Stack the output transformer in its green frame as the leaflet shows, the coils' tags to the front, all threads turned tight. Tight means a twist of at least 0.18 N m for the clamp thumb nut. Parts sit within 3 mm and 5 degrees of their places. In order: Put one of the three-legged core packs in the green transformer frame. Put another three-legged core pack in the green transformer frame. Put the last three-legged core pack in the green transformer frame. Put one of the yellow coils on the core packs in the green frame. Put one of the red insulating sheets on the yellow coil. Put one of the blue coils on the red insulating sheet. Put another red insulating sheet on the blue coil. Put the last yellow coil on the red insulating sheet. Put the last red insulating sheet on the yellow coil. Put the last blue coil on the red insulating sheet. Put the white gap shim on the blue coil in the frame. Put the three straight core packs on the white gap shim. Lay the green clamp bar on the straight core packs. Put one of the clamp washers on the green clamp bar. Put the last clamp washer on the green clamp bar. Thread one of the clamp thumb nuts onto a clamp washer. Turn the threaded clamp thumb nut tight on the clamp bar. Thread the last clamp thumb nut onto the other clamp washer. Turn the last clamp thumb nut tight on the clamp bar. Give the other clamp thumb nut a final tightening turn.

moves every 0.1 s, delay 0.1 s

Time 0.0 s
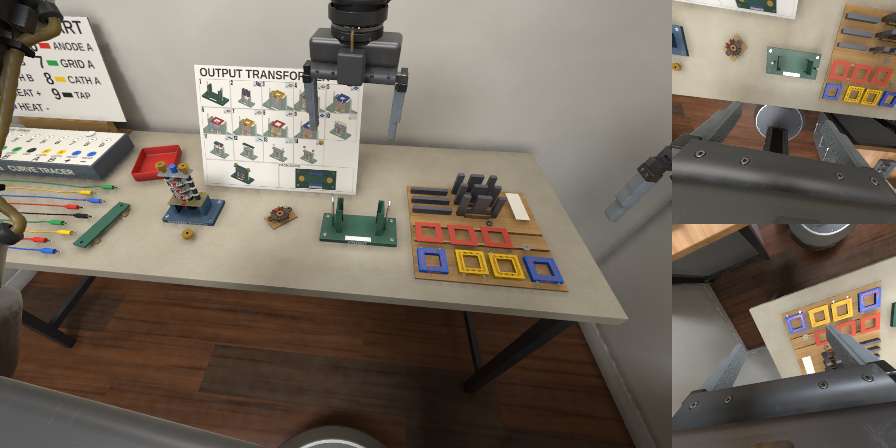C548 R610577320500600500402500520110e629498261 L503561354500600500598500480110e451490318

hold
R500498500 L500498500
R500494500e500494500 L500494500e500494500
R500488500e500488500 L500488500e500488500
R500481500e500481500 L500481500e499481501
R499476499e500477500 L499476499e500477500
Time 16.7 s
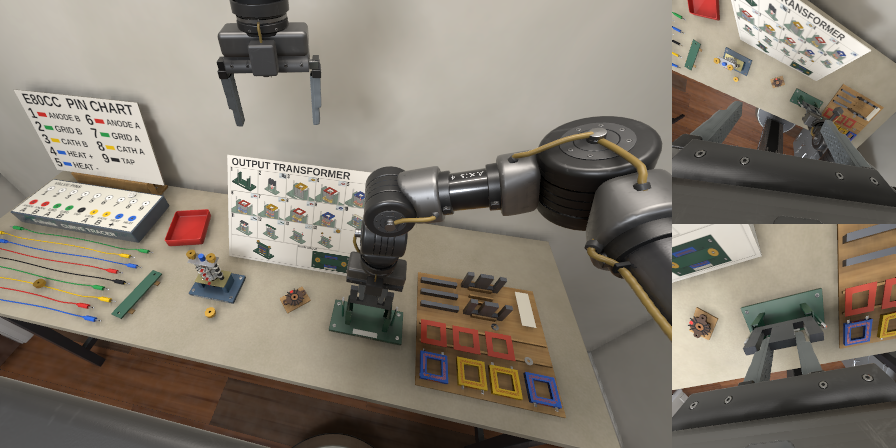C548 R517652330500600500598500479032e569554317 L474561360500600500600500504110e427486316

R500509500
hold
R500500500
hold
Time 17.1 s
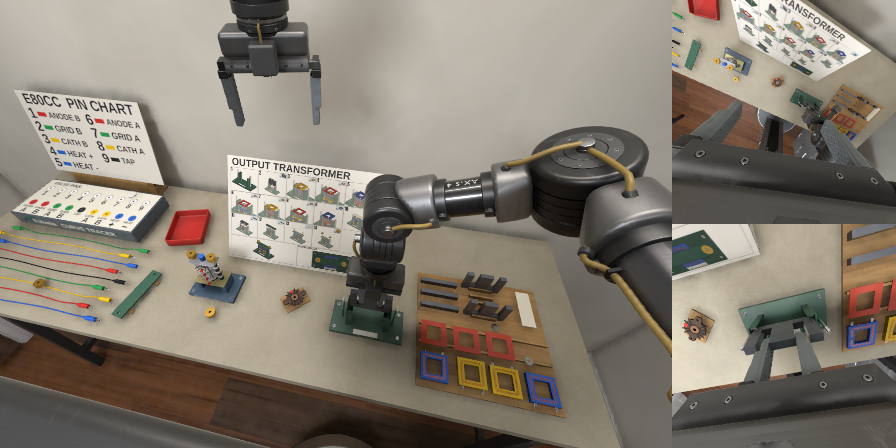C548 R517655330500600500598500479032e568556316 L474561360500600500600500504110e427486316

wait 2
R500507500
R501516501
R501525501
R501527502
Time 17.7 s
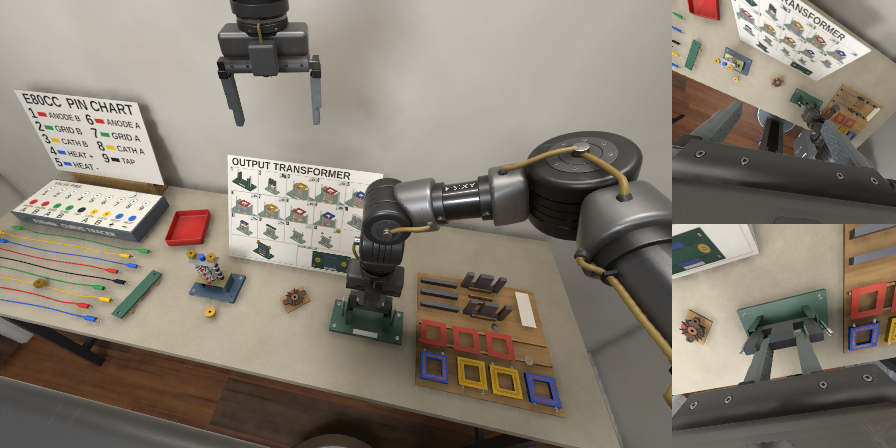C548 R517659330500600500598500479032e568560316 L474561360500600500600500504110e427486316

R501525501
R500521501500500500510
R500512500500500500506
hold
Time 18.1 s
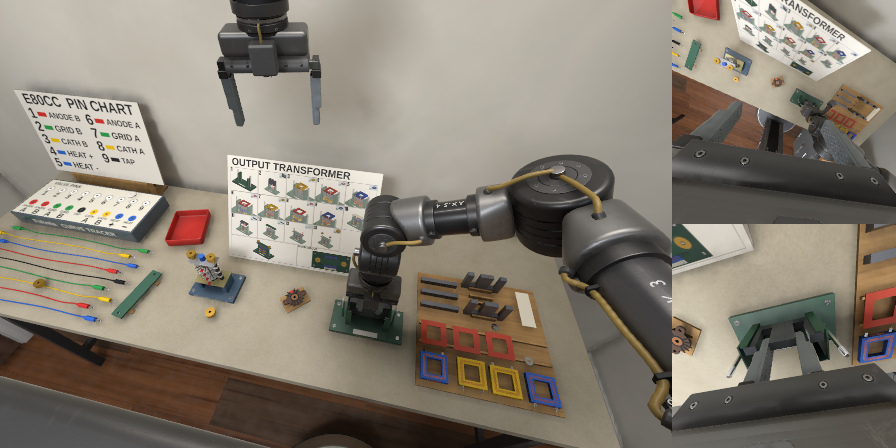C548 R517668331500600499598500479037e566566316 L474561360500600500600500504110e427486316

hold
hold
hold
R500488500e499488502 L500500500
R500475500
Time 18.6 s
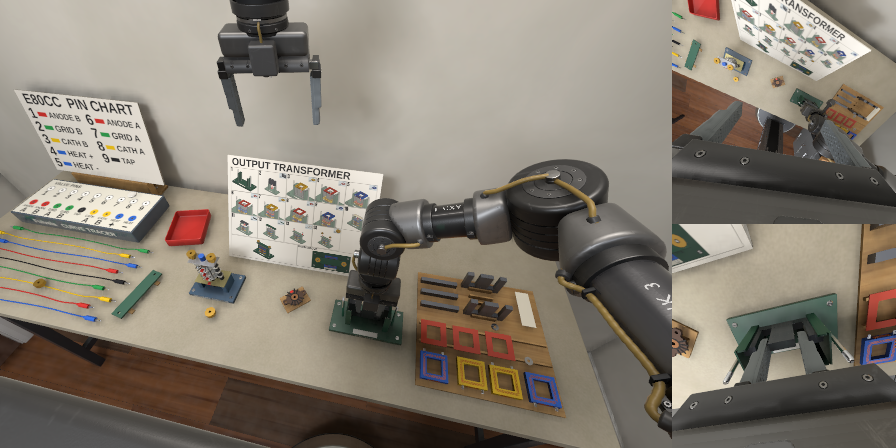C548 R517668331500600500598500479038e566565316 L474561360500600500600500504110e427486317

R501463500
R506461499
R520465500
R537472500
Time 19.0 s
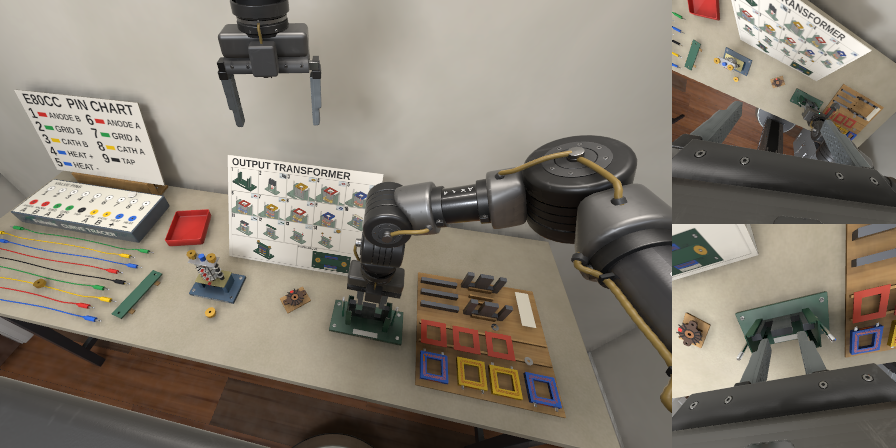C548 R518655331499600500598500479038e571555316 L474561360500600500600500504110e427486317

R552482501
R561491501
R565500500e554492485
R565505500
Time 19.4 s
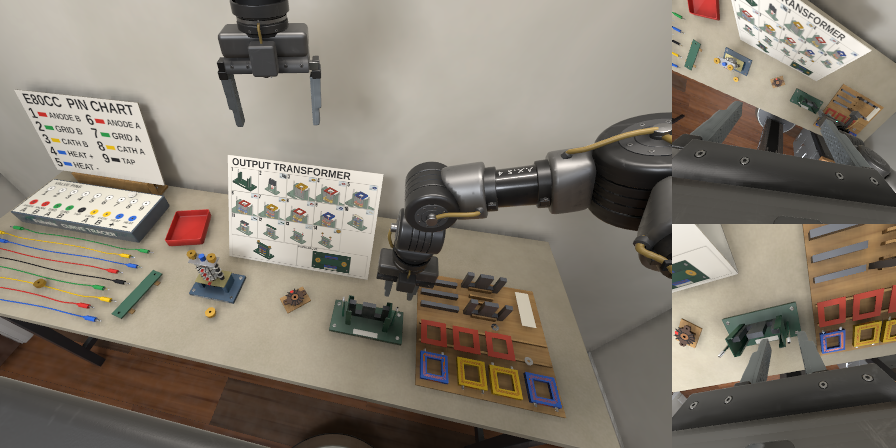C548 R538649331499600500598500479038e591550312 L474561360500600500600500504110e427486317

R564510501
R564515501
R565517501
R565517500
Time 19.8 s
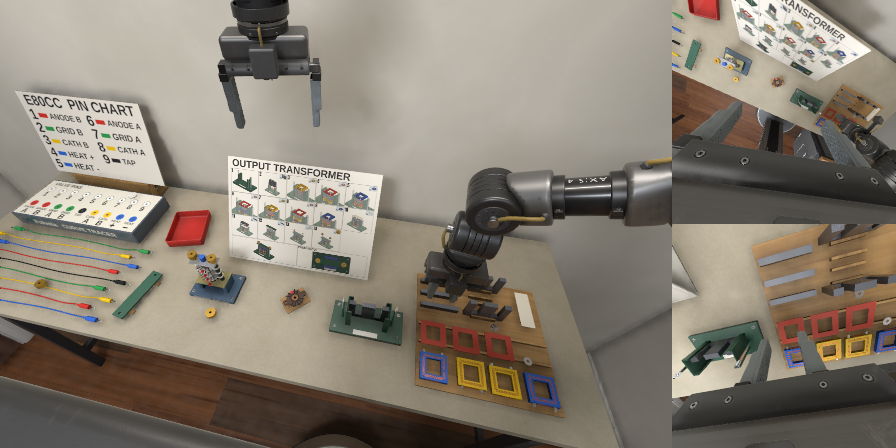C548 R563654331499600499598500480038e609552304 L474562360500600500600500504110e427487317

R563517500
R559517500e530505478
R544514500
R528511501501500499500
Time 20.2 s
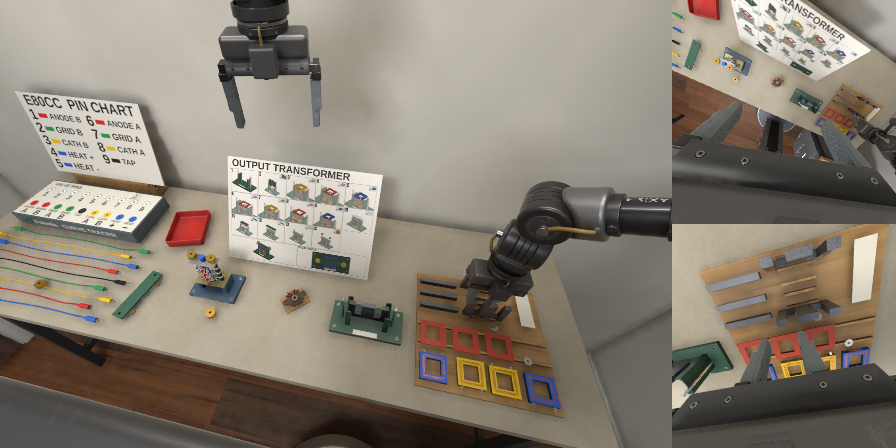C548 R586660331499600499598501480038e621554296 L474561360500600500600500504110e427486317

R512506501e507509494
R504503500e504506496
hold
hold
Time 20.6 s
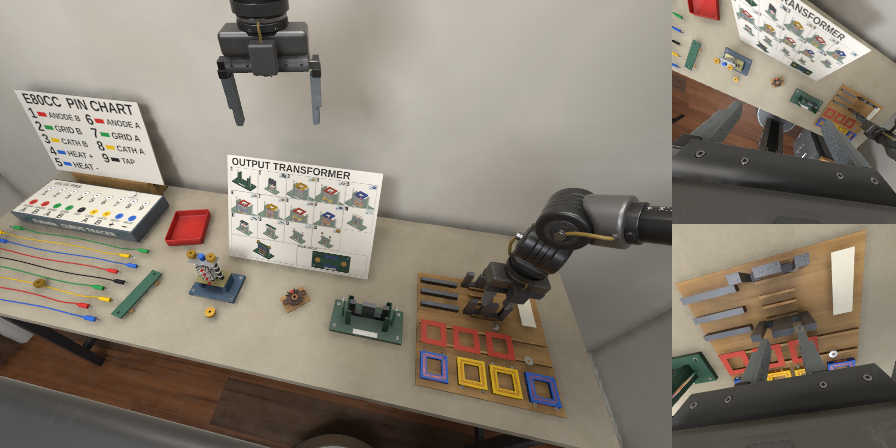C548 R591662331500600500598500480038e623555294 L474561360500600500600500504110e427486317

hold
R500503501
R500508501
R500517500
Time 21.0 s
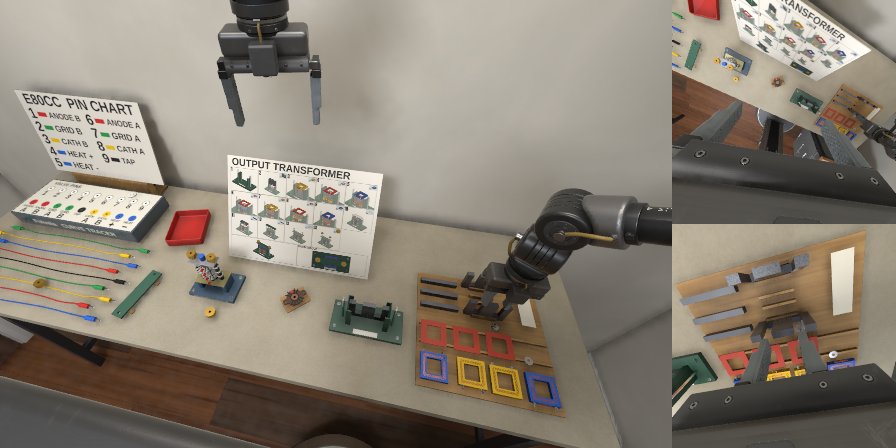C548 R591663332500600500598500479038e623556294 L474561360500600500600500504110e427486317

R499523500
R499519500
hold
hold
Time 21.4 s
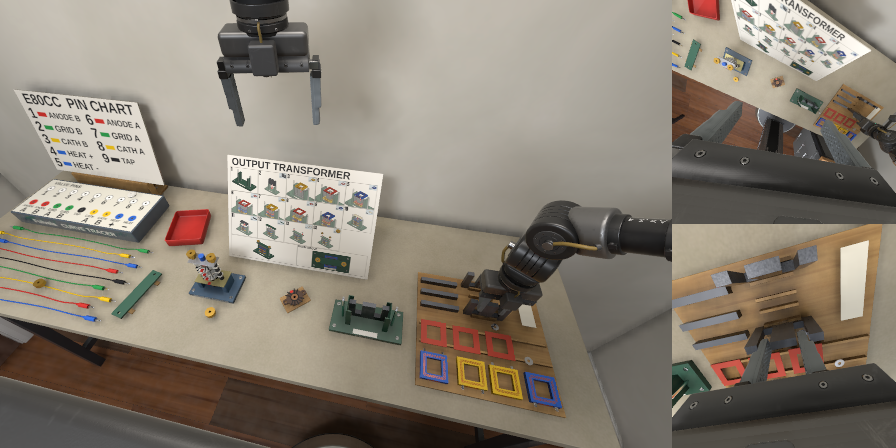C548 R591670331500600500598500480038e621561295 L474561360500600500600500504110e427486316

R500499500500500500482
hold
hold
hold
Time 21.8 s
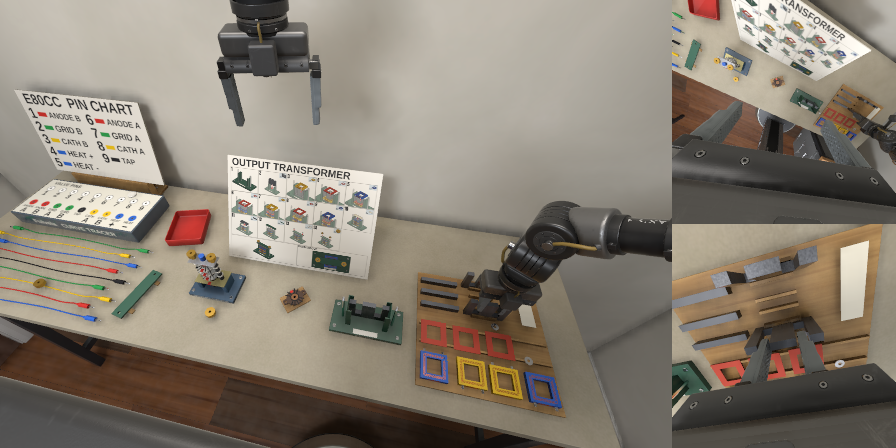C548 R591670332500600500598500479032e621561295 L474561360500600500600500504110e427486317

hold
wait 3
R499486500
R495472499
R481461499
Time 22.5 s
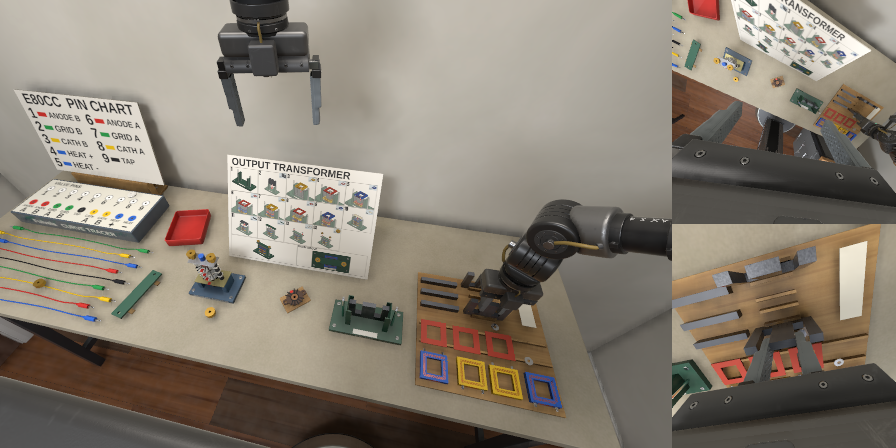C548 R591665331500600500598500479032e622558294 L474561360500600500600500504110e427486316

R465461498
R451463497e480477516
R443465497e472478520
R439468497e467482522
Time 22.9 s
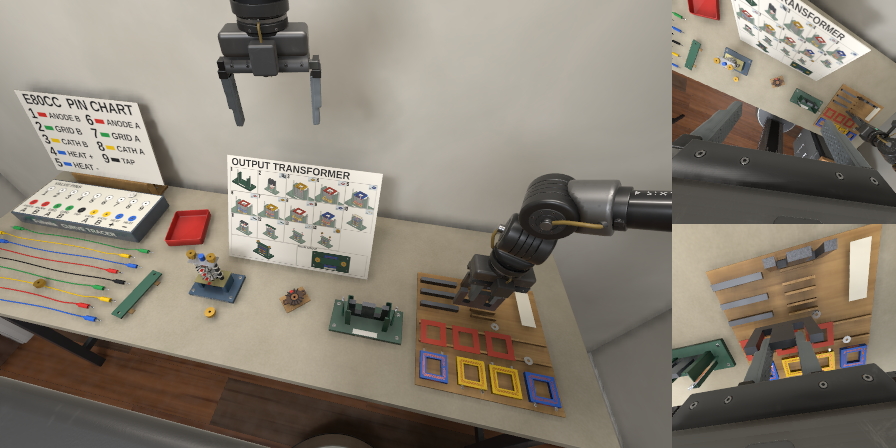C548 R575651331500600500598500479032e616549300 L474561360500600500600500504110e427486317

R439470497e463483522
R440473497e461485521
R440477495e458487520
R440480496e453490519
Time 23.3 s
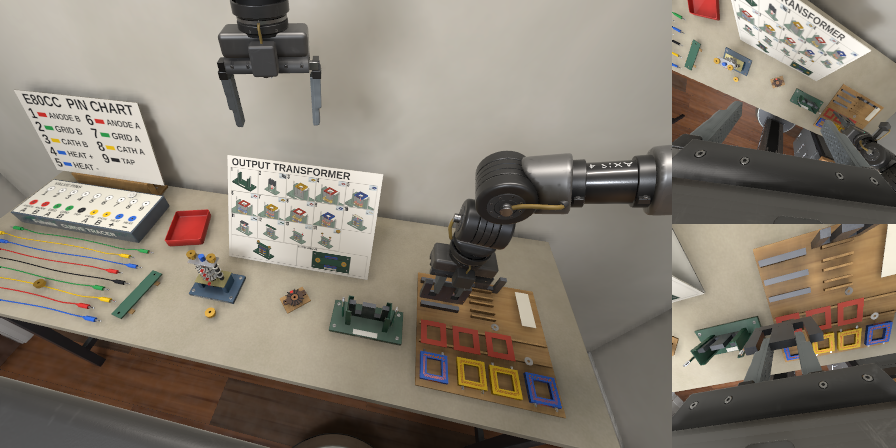C548 R552642329500600500598500479032e601544308 L474561360500600500600500504110e427486317

R438484497e450491518
R439491496e449498516
R440496496e449501513
R447505496e452507510
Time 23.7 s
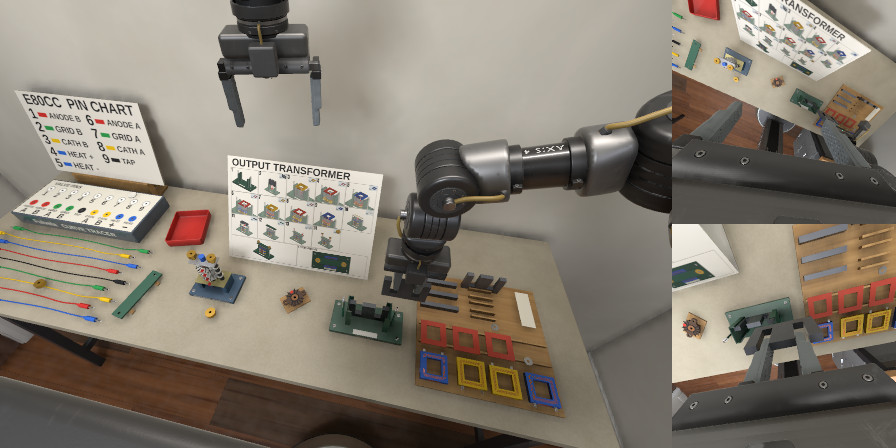C548 R528638328500600500598500479032e581543314 L474561360500600500600500504110e427486317

R457513497
R474523498
R488528499
R498521500
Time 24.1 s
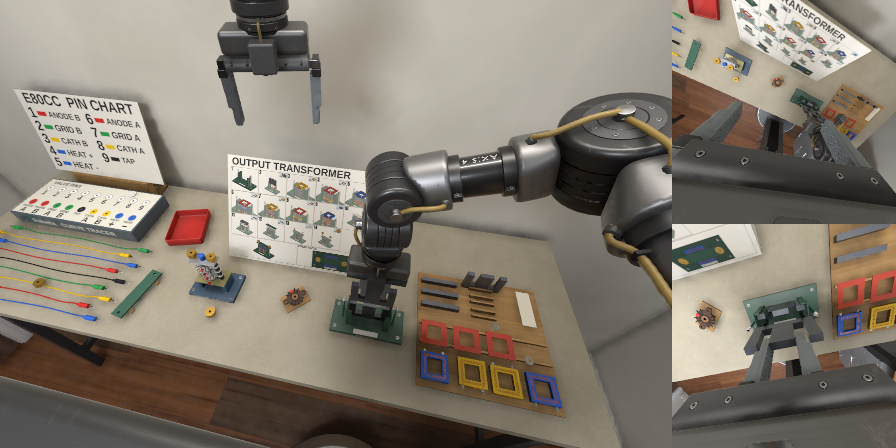C548 R516645327500600500598500479032e570549316 L474561360500600500600500504110e427486316

hold
hold
hold
hold
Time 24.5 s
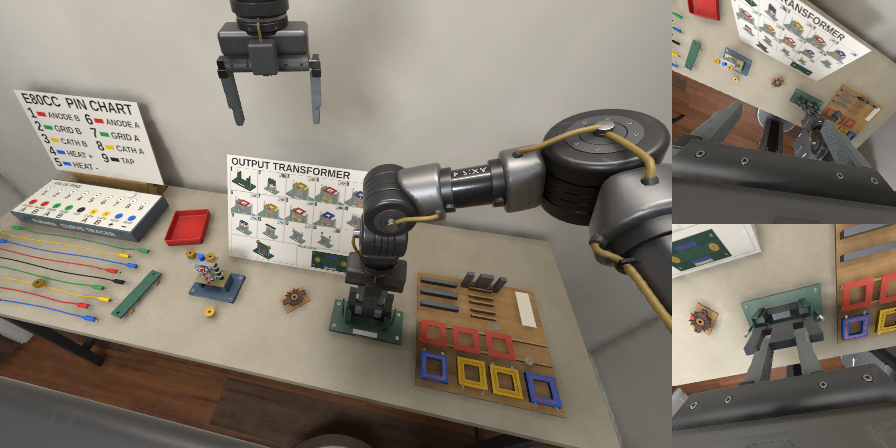C548 R516648327500600500598500480032e569551316 L474561360500600500600500504110e427486316

hold
R501501500
R501504500
R500508499
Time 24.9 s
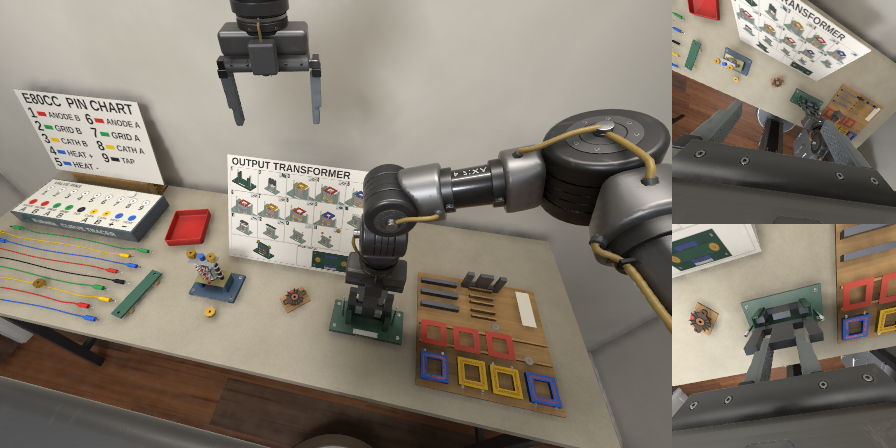C548 R516648328500600500598500479032e569551316 L474561360500600500600500504110e427486316

R499510499
R499512499
R500511500
hold
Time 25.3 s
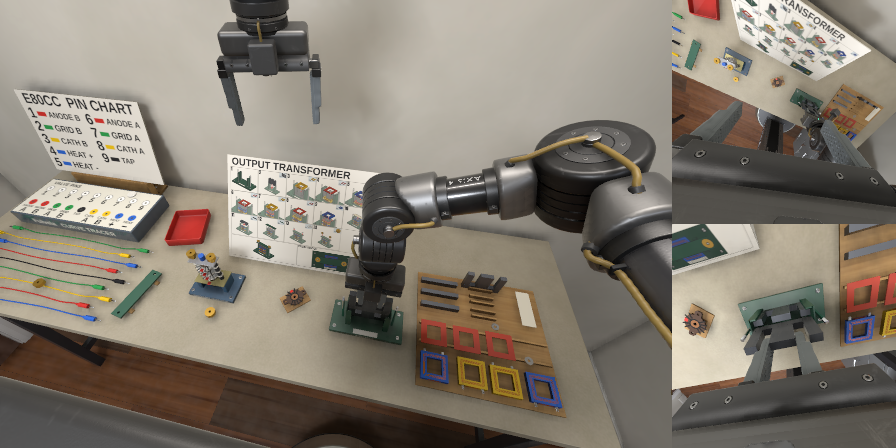C548 R516653327500600500598500479032e568555316 L474561360500600500600500504110e427486316

R500502500
hold
hold
R500498499
R500503500
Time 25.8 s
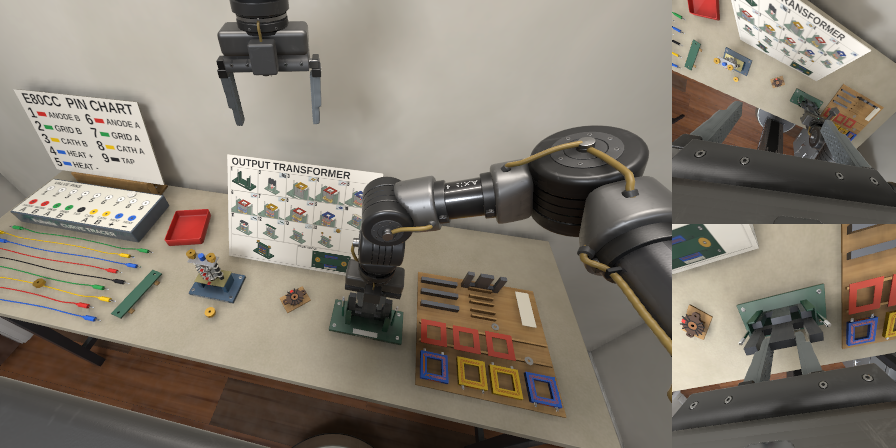C548 R516654327500600500598500480032e568556317 L474561360500600500600500504110e427486316

R501511501
R501520501
R501526501
R500527501
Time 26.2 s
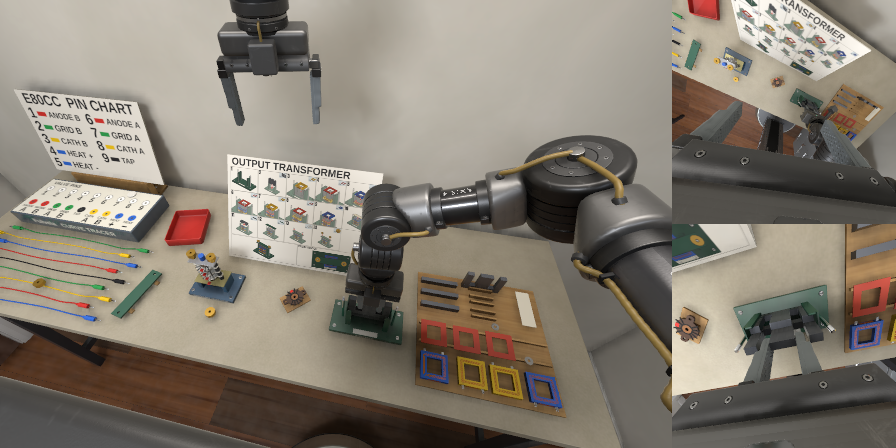C548 R516661328500600500598500480032e567561316 L474561360500600500600500504110e427486316

R500523501
R500516501500500500510
R501509501500500500506
hold
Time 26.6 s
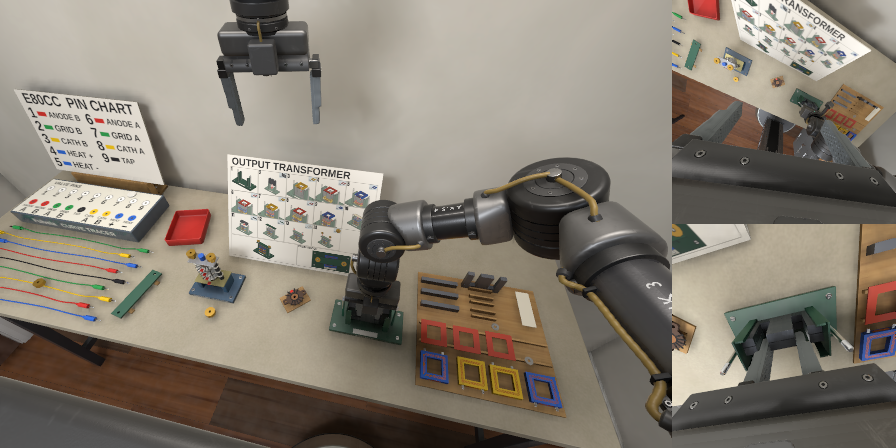C548 R516668328500600499598500480042e566566316 L474561360500600500600500504110e427486316

hold
hold
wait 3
R500488499
R500477499e503481502
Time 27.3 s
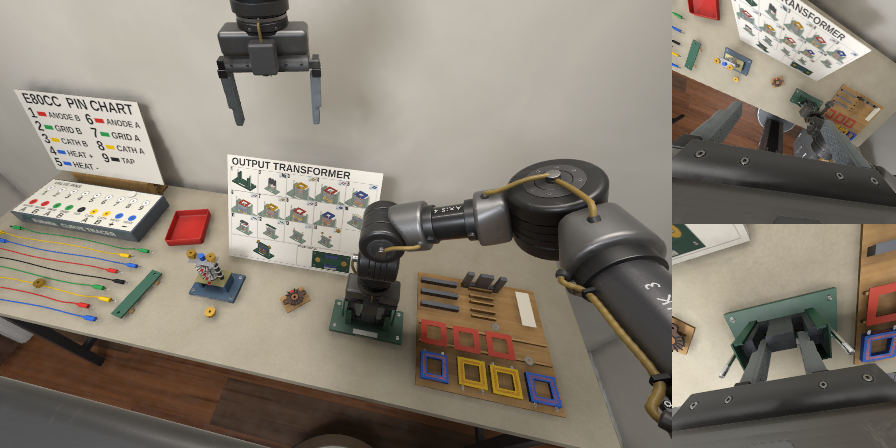C548 R517668328500600500598500480038e567566316 L474561360500600500600500504110e427486316

R501467500e506472502
R505465501
R518467505
R533472510
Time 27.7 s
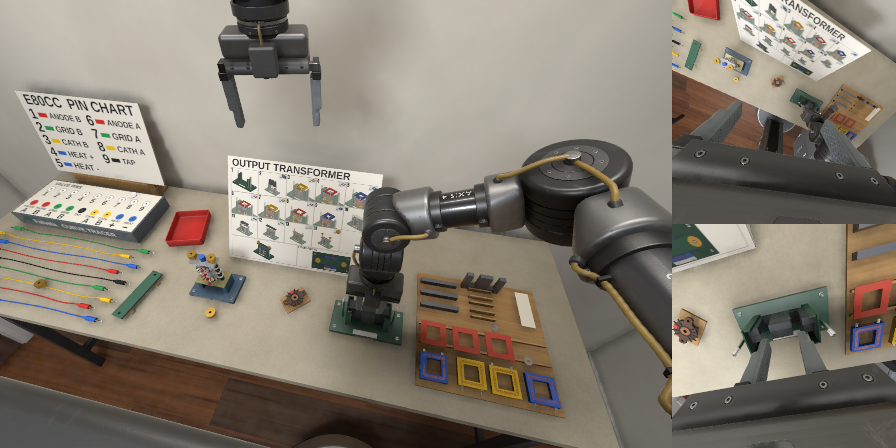C548 R518657329500600500598500480038e570556316 L474562360500600500600500504110e427486317

R548480514
R556487516
R559495517
R559501517
